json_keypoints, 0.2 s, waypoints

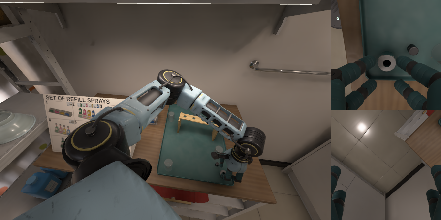R 536 -190 354, 0 0 -100, 0 100 0, 112, tips 19 -66 131, 19 66 131, -19 66 131, -19 -66 131. L 435 93 59, 0 0 -100, 69 73 0, 25, tips 18 21 131, 19 -20 131, -19 -20 131, -19 20 131. Base. Head 55 43. Camera 102 67 610, 42 60 -68, 82 -58 0
{"right": {"points": [536.5, -189.8, 474.0, 536.2, -255.7, 354.1, 536.3, -124.0, 354.0], "thumb": [18.6, -65.9, 131.1], "index": [18.6, 65.7, 131.2], "middle": [-18.6, 65.7, 131.2], "ring": [-18.6, -65.7, 131.2]}, "left": {"points": [435.2, 92.9, 178.9, 450.4, 108.9, 58.9, 419.7, 76.3, 59.0], "thumb": [18.2, 20.7, 131.2], "index": [18.6, -20.3, 130.9], "middle": [-18.6, -20.5, 131.3], "ring": [-18.6, 19.7, 131.3]}, "base": [0.0, 0.0, 0.000], "head": [0.957, 0.751]}

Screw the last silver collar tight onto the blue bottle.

{"right": {"points": [536.7, -189.8, 473.9, 536.5, -255.7, 354.0, 536.6, -124.0, 353.9]}, "left": {"points": [436.8, 93.6, 158.4, 450.6, 111.2, 38.3, 422.8, 75.4, 38.4], "thumb": [18.2, 20.6, 131.2], "index": [18.6, -20.9, 130.9], "middle": [-18.6, -20.2, 131.9]}, "base": [0.0, 0.0, -0.001]}
